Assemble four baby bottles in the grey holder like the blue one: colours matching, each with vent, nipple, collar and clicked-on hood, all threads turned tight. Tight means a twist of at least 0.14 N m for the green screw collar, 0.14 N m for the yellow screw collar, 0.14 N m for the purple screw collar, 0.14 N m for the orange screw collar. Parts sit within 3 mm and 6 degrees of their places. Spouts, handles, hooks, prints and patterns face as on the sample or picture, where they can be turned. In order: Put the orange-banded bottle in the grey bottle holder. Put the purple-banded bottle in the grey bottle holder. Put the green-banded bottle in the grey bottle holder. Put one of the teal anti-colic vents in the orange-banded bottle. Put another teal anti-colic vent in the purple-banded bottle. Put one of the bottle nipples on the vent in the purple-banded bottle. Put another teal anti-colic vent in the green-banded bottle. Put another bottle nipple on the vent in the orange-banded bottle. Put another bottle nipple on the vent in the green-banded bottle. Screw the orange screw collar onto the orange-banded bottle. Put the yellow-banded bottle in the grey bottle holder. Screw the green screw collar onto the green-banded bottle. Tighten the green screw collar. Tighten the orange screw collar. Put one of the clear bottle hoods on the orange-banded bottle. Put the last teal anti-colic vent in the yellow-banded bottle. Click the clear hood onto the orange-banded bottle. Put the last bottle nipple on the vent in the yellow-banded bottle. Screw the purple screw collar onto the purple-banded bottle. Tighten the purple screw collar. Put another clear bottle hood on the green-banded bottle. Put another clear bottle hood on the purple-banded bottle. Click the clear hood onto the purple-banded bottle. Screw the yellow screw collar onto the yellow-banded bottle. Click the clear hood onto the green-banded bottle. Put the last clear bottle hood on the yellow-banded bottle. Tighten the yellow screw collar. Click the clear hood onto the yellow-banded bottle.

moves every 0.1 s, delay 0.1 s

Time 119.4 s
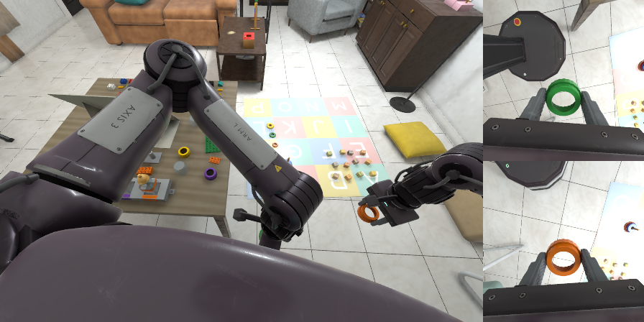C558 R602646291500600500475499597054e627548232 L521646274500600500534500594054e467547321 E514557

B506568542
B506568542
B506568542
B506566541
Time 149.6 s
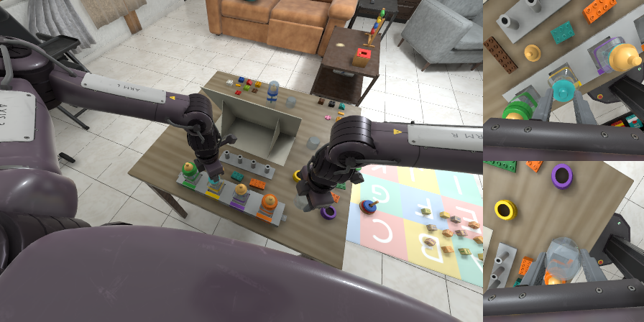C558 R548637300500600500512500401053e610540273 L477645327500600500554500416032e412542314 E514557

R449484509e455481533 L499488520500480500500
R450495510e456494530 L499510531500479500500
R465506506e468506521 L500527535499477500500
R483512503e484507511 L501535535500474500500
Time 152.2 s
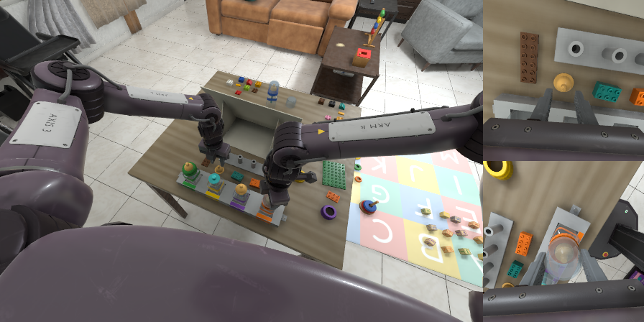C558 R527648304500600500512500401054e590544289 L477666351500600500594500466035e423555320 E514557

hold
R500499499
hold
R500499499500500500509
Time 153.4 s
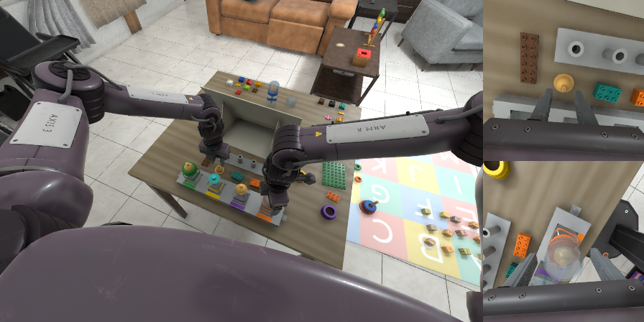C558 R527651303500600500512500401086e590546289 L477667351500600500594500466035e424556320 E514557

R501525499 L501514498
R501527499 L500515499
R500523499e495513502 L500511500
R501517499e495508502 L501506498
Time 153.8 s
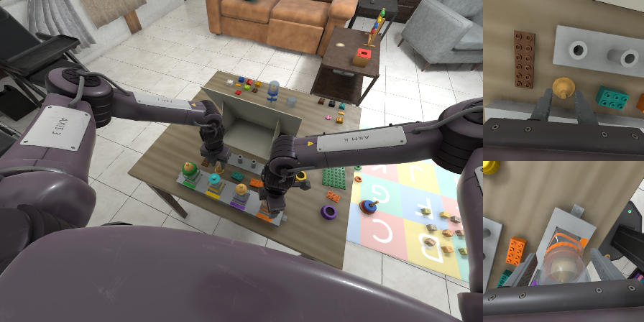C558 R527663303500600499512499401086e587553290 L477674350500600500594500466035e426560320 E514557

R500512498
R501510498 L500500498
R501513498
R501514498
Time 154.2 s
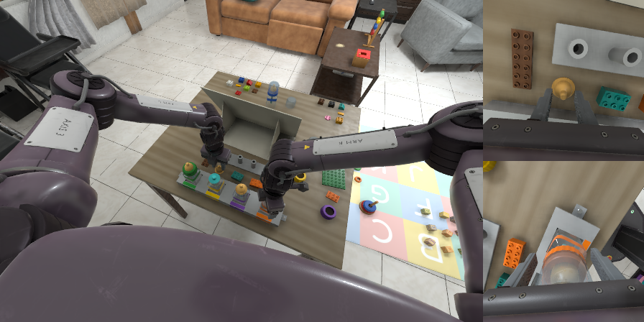C558 R527664305500600500512500401086e587554291 L477674351500600500594500466035e426560321 E514557

hold
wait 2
L500499500500500500474
R502514497
hold
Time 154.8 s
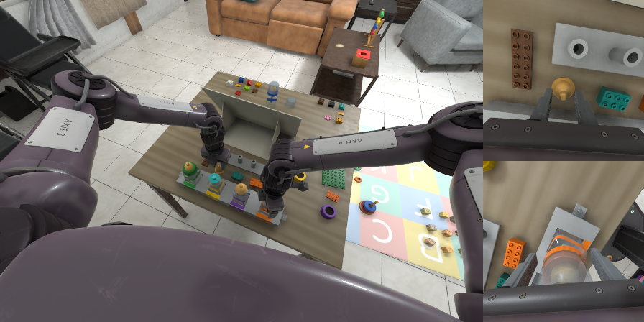C558 R527664305500600500512500401086e587554291 L477674351500600500594500466035e426560321 E514557

hold
hold
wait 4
L501500500
L502500501
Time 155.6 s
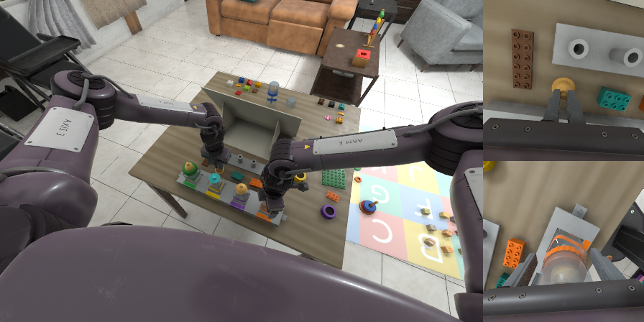C558 R527664305500600500512500401086e587554291 L477674351500600500594500466011e426560321 E514557

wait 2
L500500500
hold
R501513497 L500499500
R501506497500497500500 L500492500
R502495497500493500500 L501483500
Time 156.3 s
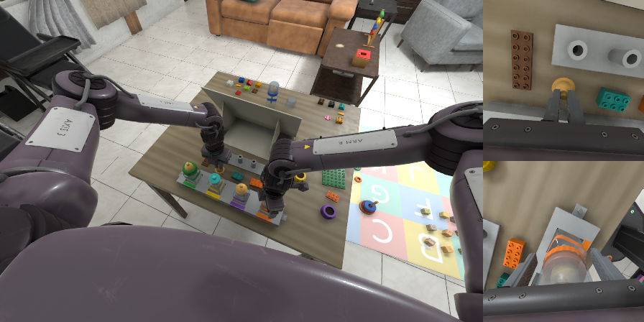C558 R527663305500600500512500401086e587553291 L477674351500600500594500466011e426560321 E514557

R501474498500487500500 L500468498
R500452498500482500488e504465497 L500454494
R500442497500480500500e505459494 L500447487
R503443497500480500500e508461490 L501448480e487474494
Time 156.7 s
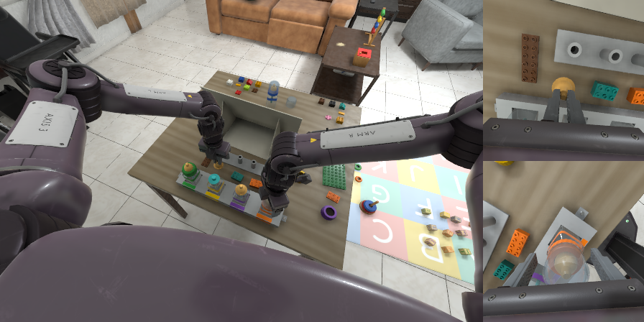C558 R527650303500600500533500406086e589541288 L477658349500600500594500466011e419550317 E514557

R512455498500481500500e514468486 L500454471
R524470499500483500500 L501461464
R538494498500482500500 L501472459
R548514497500480500500 L501483459e492490494
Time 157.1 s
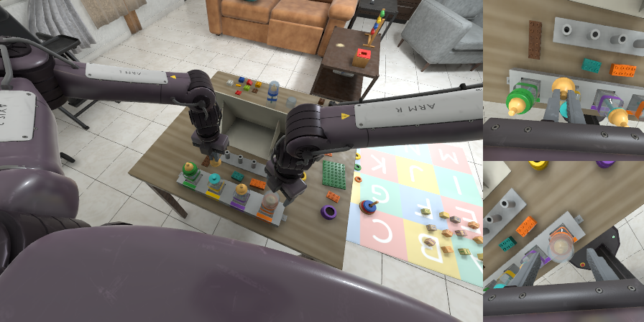C558 R534633304500600500559500419074e599530281 L478639337501600501594500466011e412542314 E514557

R552526497499479500500 L501497471e500490498
R552530497500479500500 L500507484e503496501
R550531498500479500500e533524475 L500507494
R549530498500479500500e535537470 L500503498
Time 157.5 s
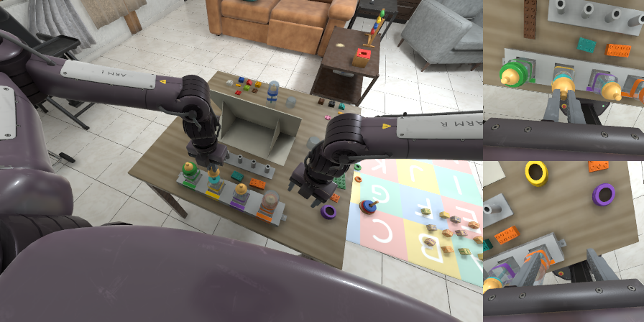C558 R556644303500600500581500441074e613537270 L477638326500600500594500466011e410540313 E514557

R551531496500478499500e529534470
R550531496501478499500e524528469
R545533497501479500500e517525475
R538534498500481500500e510522482
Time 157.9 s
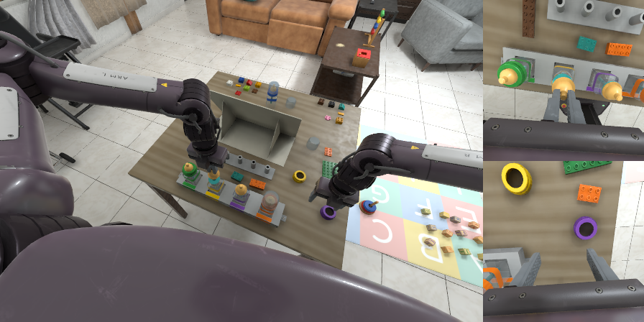C558 R578658301500600500595500470074e623550257 L477639326500600500594500466011e410540313 E514557

R525527499500488500500
R511519499501495499500
R503510499
hold
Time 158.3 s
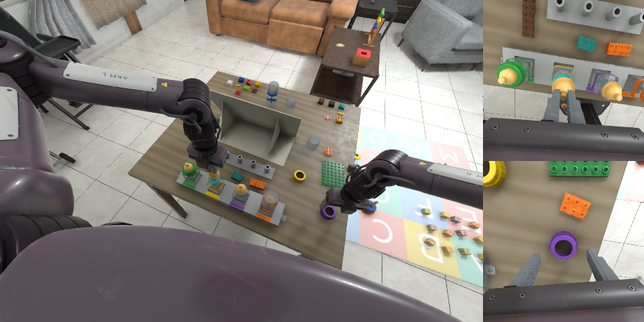C558 R587669301500600500599500485074e624555255 L477639326500600500594500466011e410540313 E514557

R499499499500500500500
hold
hold
L500500499
hold
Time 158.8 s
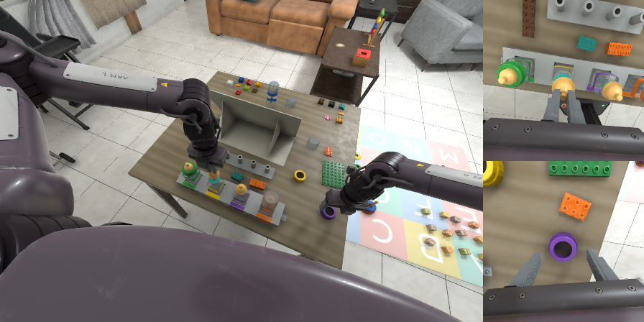C558 R587670301500600500599500485074e624555255 L477639326500600500594500466011e411540313 E514557

L499500498
hold
hold
hold
R499505500 L499504498
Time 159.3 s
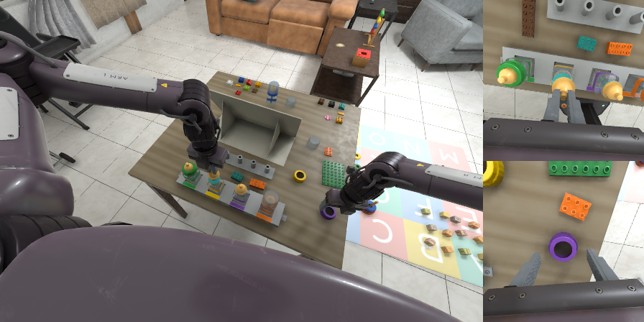C558 R587670301500600500599500485074e624555255 L477639326500600500594500466011e410540313 E514557

R499511500 L498508498
R500517499 L498513498
R500520499 L499516498
R500517499e497516502 L500513499
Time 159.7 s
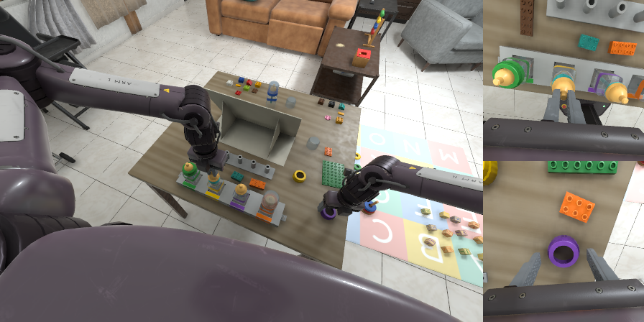C558 R587677301500600500599500485074e623558257 L477644325500600500594500466011e411543314 E514557

R500511500e498514500 L499509499
R500505499
hold
hold
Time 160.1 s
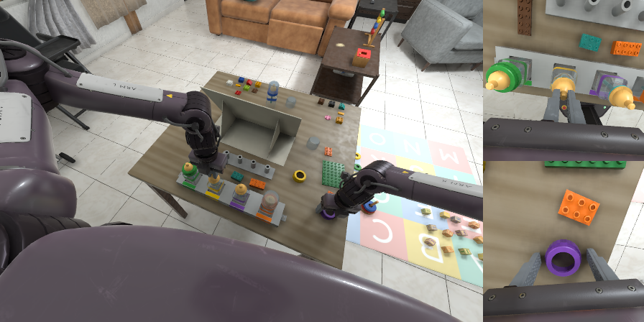C558 R587680301500600500599500485074e623562257 L476647325500600500594500466011e411544314 E514557

R499499499500500500475 L500500499500500500519
hold
hold
hold
R500500500
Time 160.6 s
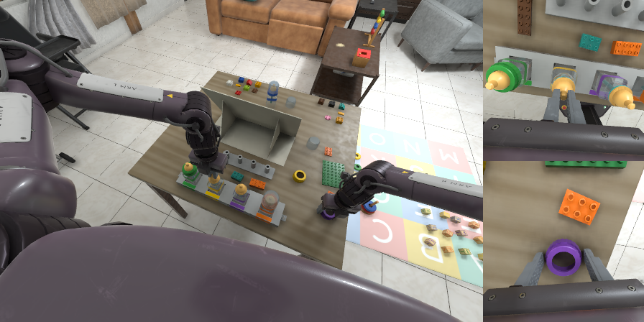C558 R587680301500600500599500485055e623562257 L476647325500600500594500466016e411544314 E514557

hold
hold
R500500499500500500493
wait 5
R500490499500495500500 L500490499500500500540
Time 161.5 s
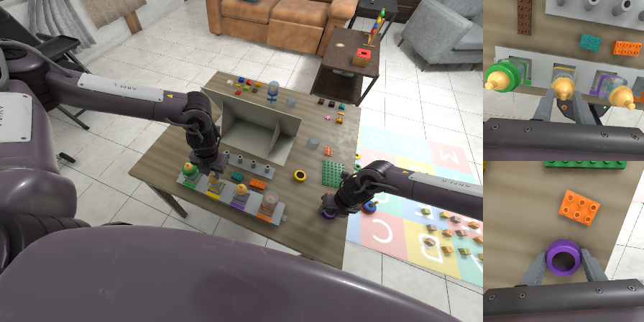C558 R587680301500600500599500485054e623562257 L477647325500600500594500466030e412544314 E514557

R499477499500488500500 L498479501500500500540
R496460500500479500500 L490468511500500500540
R492447500500472500500 L480463524500500500540
R482441502500467500500 L472467537500500500528
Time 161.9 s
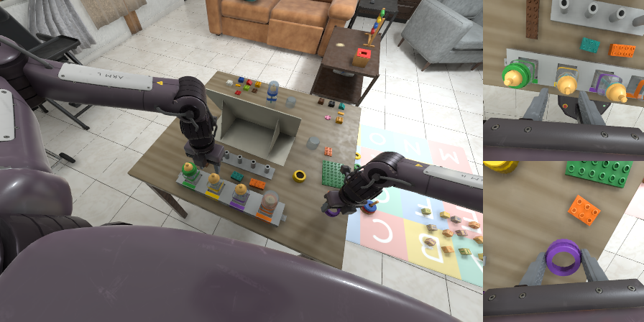C558 R586664302500600500599500515054e625553253 L472634331500600500594500466063e406539310 E514557

R472444503500466500500e495472509 L466475545e489489490
R460452506499466500500 L464480548e493491493
R451462507499466500500 L463482549e498493497
R444472507500465500500 L464486548e504495502
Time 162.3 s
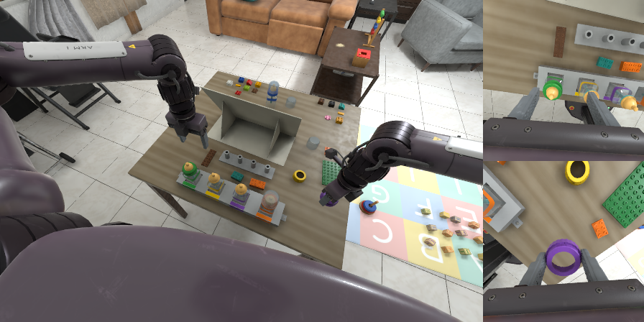C558 R570642304500600500578500562054e621542261 L457625352500600499594499466076e403535307 E514557

R440480508500466500500 L466490544e508496505
R438484508500466500500 L476500531
R438486508500466500500 L487508516
R438487507500466500500 L496508505
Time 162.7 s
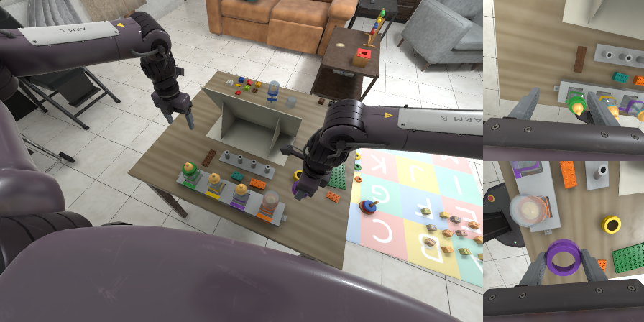C558 R543635308501600500536500593054e604537279 L447624366500600499594499466076e405535308 E514557

R439487507500466501500 L500502500
R439488507500466501500
R440491508501467500500
R445502507501468500500
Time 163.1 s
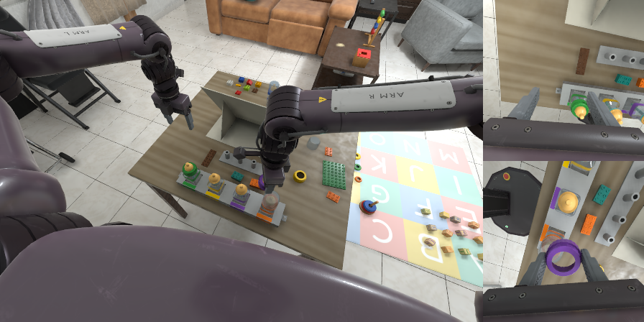C558 R516630312501600500485500599054e580534291 L447625367500600500594500466076e406535308 E514557

R454515506500471501500
R472522503500481501500
R490520501501492501500
R499512499
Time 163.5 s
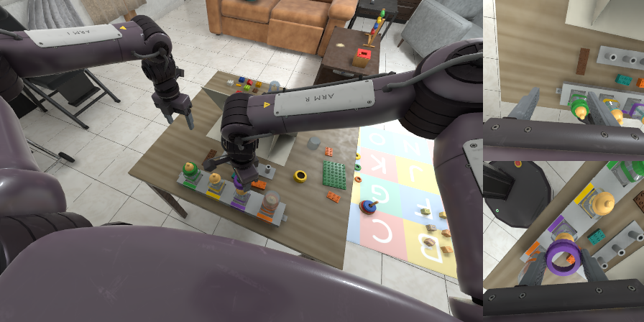C558 R502638314501600500456500590054e567537294 L447625367500600500594500466076e407535308 E514557

hold
R501500498500500500500
hold
hold
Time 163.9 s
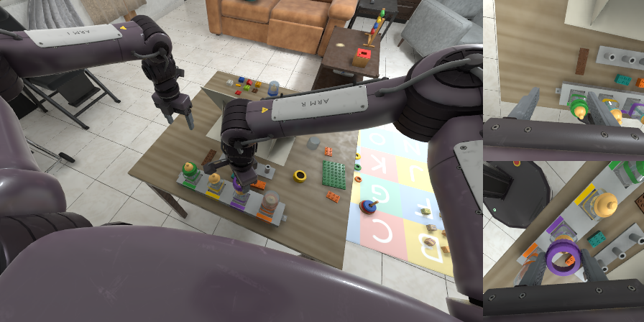C558 R502639314500600500456500590054e566538295 L447625367500600500594500466076e406535308 E514557

hold
R502499499
L502498498
R502500498
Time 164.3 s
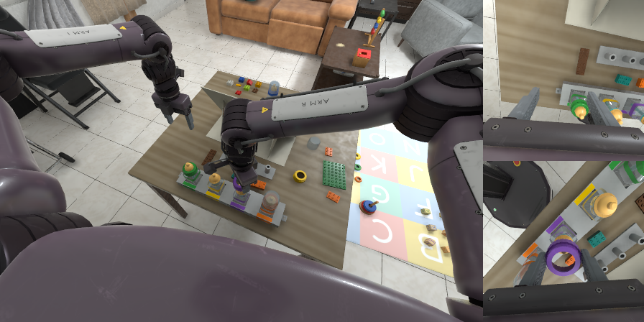C558 R502639314500600500456500590054e566538294 L447625367500600500594500466076e406535308 E514557

R501500498
hold
hold
R501504499
R501509500
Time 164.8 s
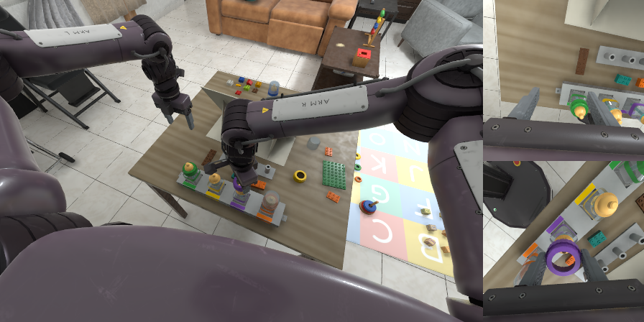C558 R502639314500600500456500590054e566538295 L447625367500600500594500466076e406535308 E514557

R501518500
R501524500
R501523499
R501517499500499500500
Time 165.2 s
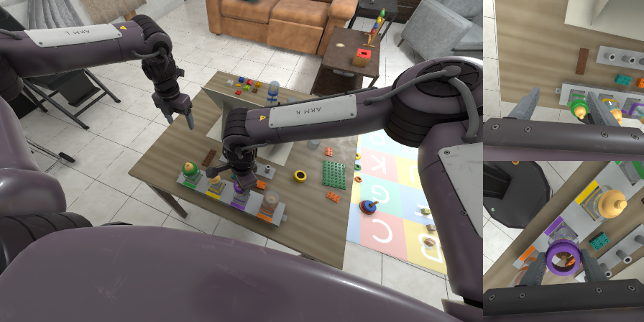C558 R502648314500600500456500590054e565544295 L447625367500600500594500466076e406535308 E514557

R501511498500492500500
R500506498500483500500
R501503499500474500500e493492500
R500501499500470501500
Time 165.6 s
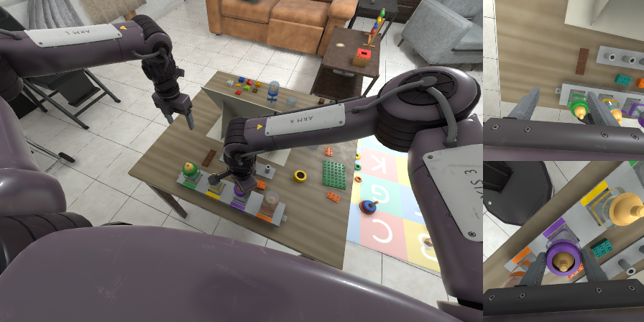C558 R502653314501600500440501580054e562544296 L447625367500600500594500466076e406535308 E514557

R501500499500480500500
hold
hold
hold
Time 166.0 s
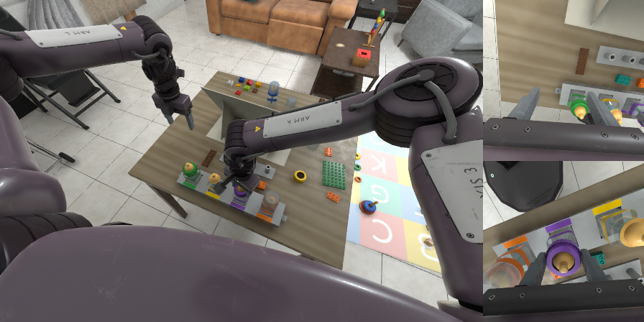C558 R503654314501600500423501564054e561542295 L447625367500600500594500466076e406535308 E514557

R500502499
R500505499501503500500
R501504498501516500500
R501501498500531501500
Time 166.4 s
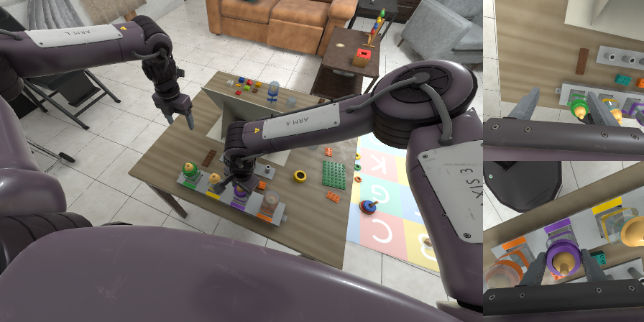C558 R502655314500600500430500572054e561544296 L447625367500600500594500466076e406535308 E514557

R501501498500544501500
R501501498500553500500
R501501498500556500500
R501501498500557501500
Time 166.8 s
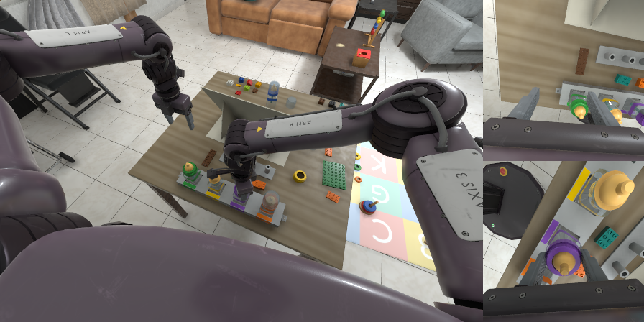C558 R502655314501600500497500600054e565551296 L447625367500600500594500466076e406535308 E514557

R500501498500558501500
R500501498500558501500
R500501498500557501500e504516498
R500501498500557500500e498505500
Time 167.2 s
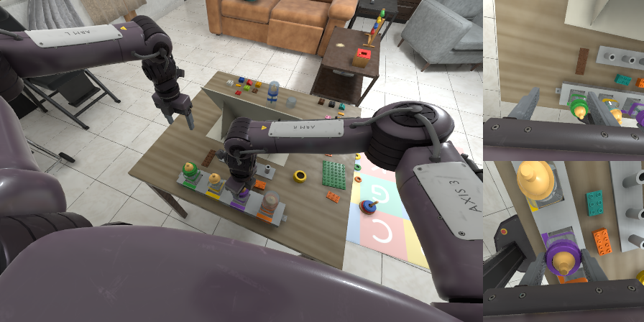C558 R502655314500600500574500567054e568559295 L447625367500600500594500466076e406535308 E514557

R500501498500558500500e498502500
R500501498500558501500e499503500
R500501498500557501500e499501500
R500501498500557501500e499503500
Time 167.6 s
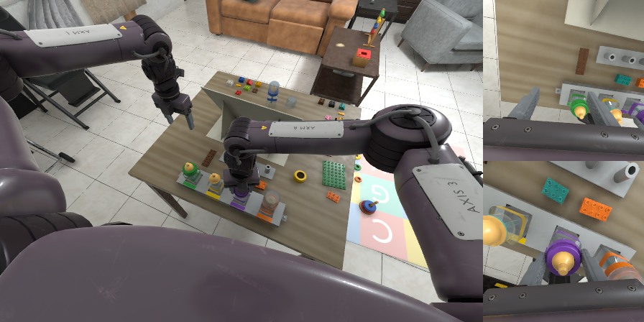C558 R502655314500600500599500487054e568559295 L447625367500600500594500466076e406535308 E514557

R500501499500557501500e499502500
R500501499500558501500e499502500
R500501499500558501500e499502500
R500501499500557500500e498501500
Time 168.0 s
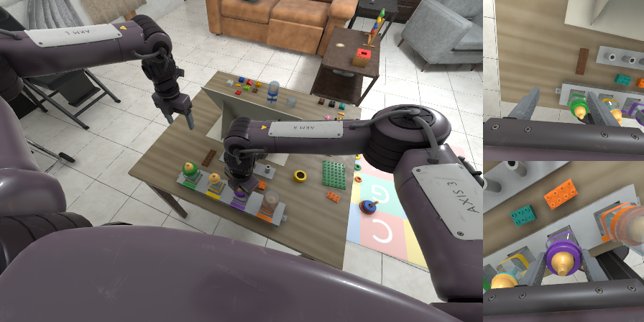C558 R502655314500600500554500416054e568559295 L447625367500600500594500466076e406535308 E514557

R500501499500557500500e498502500
R500501499500557501500e500500500
R500501499500557501500e499502500
R501501499500557500500e499502500
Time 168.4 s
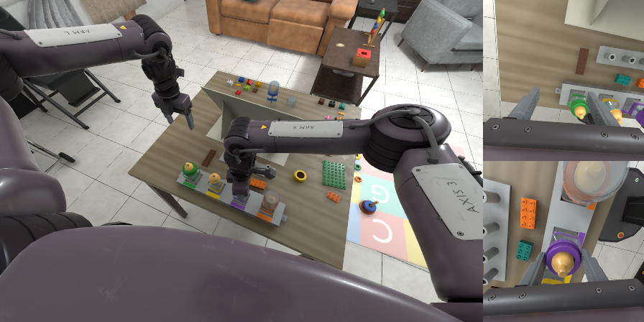C558 R502655315500600500471500404054e568559295 L447625367500600500594500466076e406535309 E514557

R501501499500557500500e499502500
R501501499500556500500e499502500
R501501499500549500500
R501501499500539500513
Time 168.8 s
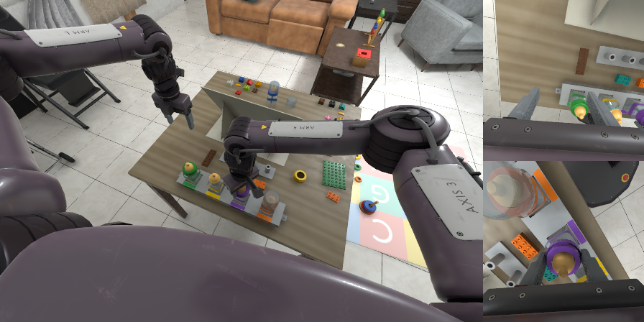C558 R502655315500600500411500455054e568560295 L447625367500600500594500466076e406535309 E514557

R501501499500523500500
hold
hold
hold
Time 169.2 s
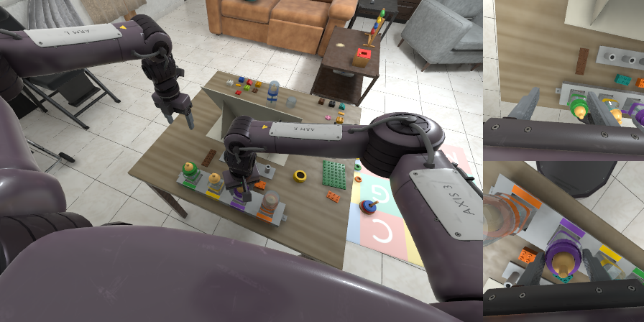C558 R502656315500600500403500474067e568563294 L447625367500600500594500466076e406535308 E514557

hold
hold
hold
R501498498501485500500e499493501
R501498498501468500500
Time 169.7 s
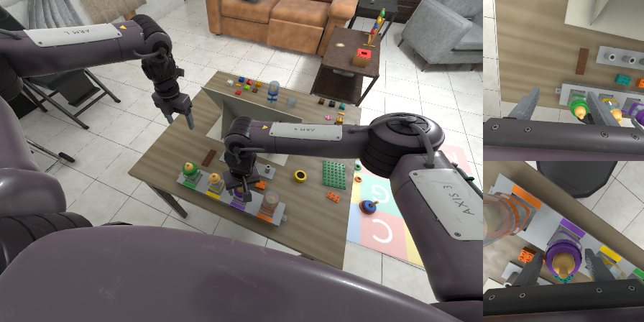C558 R502656314500600500406500465067e568561294 L447625367500600500594500466076e406535308 E514557

R500498499500456500500
R500499498500449500500e492484503
R500499499500446500500
R500499499500445500500
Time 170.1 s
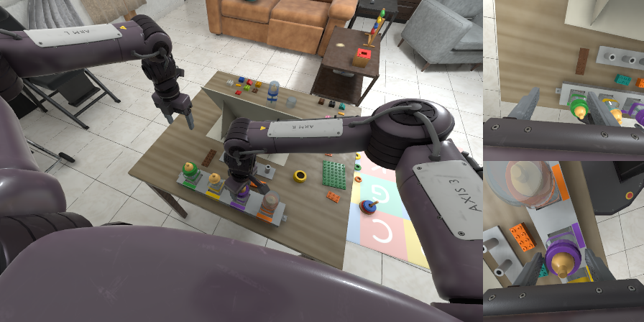C558 R502655314500600500454500411067e566555295 L447625367500600500594500466076e406535308 E514557

R500499499500445500500e491482502
R501499499500445500500
R501499499500445500500
R500499499500445501500e490482500
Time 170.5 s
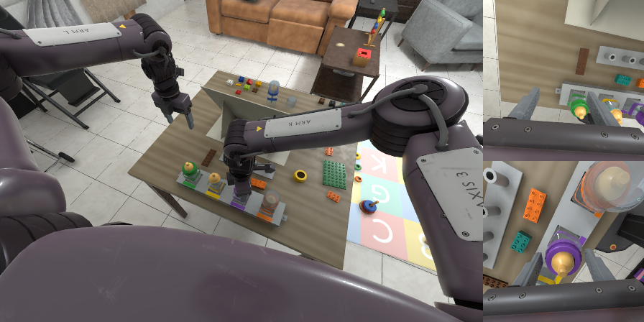C558 R502655314500600500536500407067e563546296 L447624367500600500594500466076e406535308 E514557

R500499498500445500500
R501499498501446500500e490488499
R501500498500446500500e495494499 L500500498
R501499499500445500500e499500500
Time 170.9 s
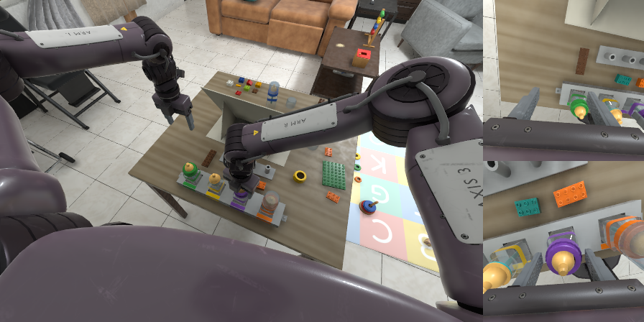C558 R502655314500600500593500463067e559541295 L447625367500600500594500466076e406535308 E514557

R500499499500445500500e499502500
R501500499500445500500e498499500
R501499498500445500500e498498500
R500499499500445501500e498499500
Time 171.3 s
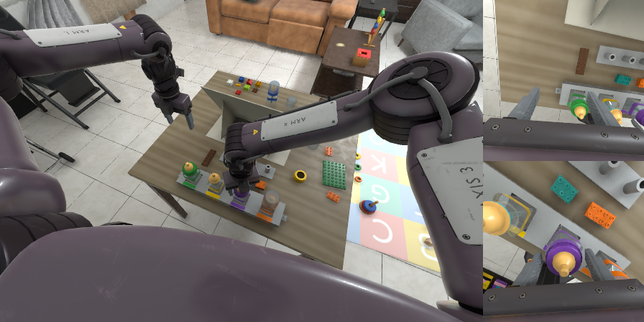C558 R502655314500600500589500545067e559540295 L447625367500600500594500466076e406535308 E514557

R501500498500445500500e500502500
R501499499501445500500e499501500
R501499499500445500500e498500500
R501499499500445500500e500501500
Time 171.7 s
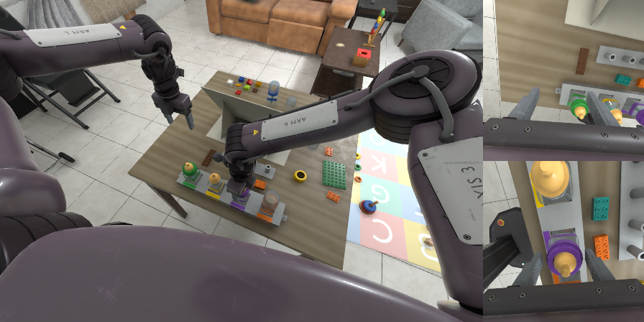C558 R502655314500600500526500596067e558540295 L447625367500600500594500466076e406535308 E514557

R501500499500445500500e501505501
R501499499500446500500e499500500
R501499499500453500500e499500500
R501500498500463500484
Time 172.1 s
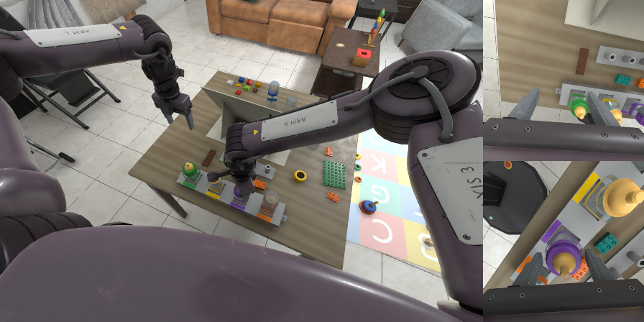C558 R502655314500600500450500587067e559540295 L447625367500600500594500466076e406535308 E514557

R501499499500479500500
R501499499500493500500
hold
hold
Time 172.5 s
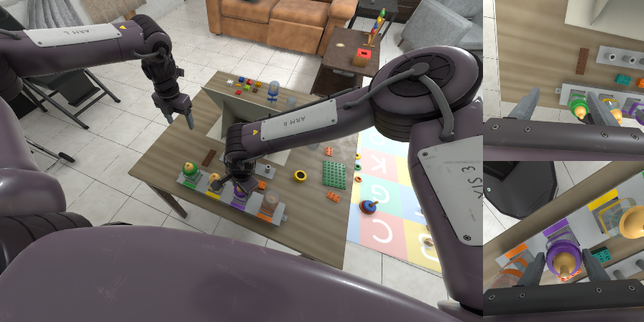C558 R502655314500600500435500576055e558539295 L447625367500600500594500466076e406535308 E514557

hold
hold
R500500499500500500495
hold
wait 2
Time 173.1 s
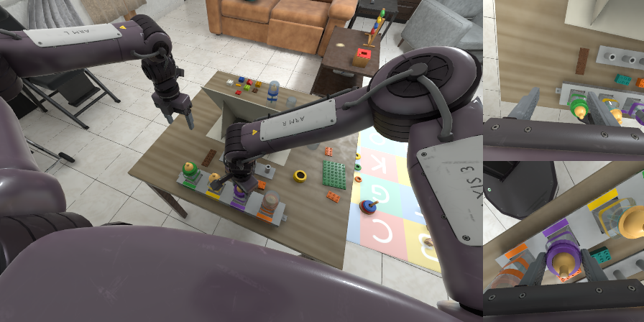C558 R502655314501600499435501576055e558539295 L447625367500600500594500466076e406535308 E514557

R501500498501514501500
R501500498501530501500
R500500499500542501500
R500500499500549500500
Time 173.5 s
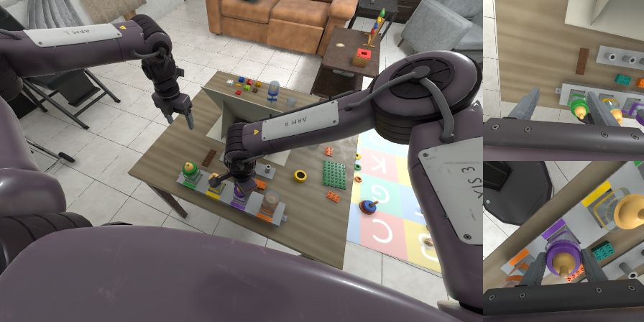C558 R502655314500600500460500592055e561543296 L447625367500600500594500466076e406535308 E514557

R500500499500551500500
R501500499500552500500
R501500499500552501500
R501500498500552500500
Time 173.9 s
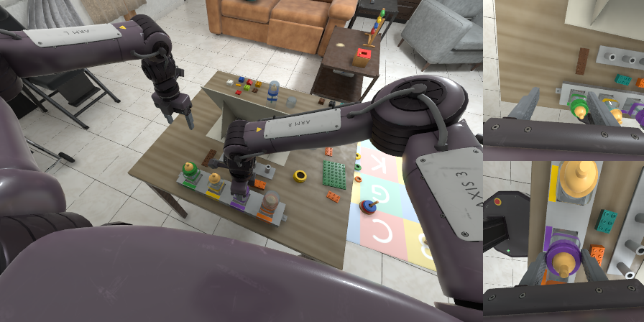C558 R502655314500600500536500593055e565551296 L447625367500600500594500466076e406535308 E514557

R501500498500552500500
R500500498500553500500
R500500499500552500500
R500500499500552500500e500509499
